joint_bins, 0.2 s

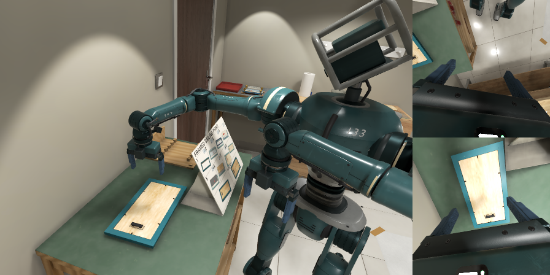R joints 72 75 -74 85 -96 94 158, 421 -507 197, -10 -5 -99, -52 85 1, 110. L joints 101 11 -86 105 -78 93 -86, 351 -31 310, 0 0 -100, 0 100 0, 110. Torso joints 486. Base. Camera 818 204 744, -63 -63 -45, -73 68 6

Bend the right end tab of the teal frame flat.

done
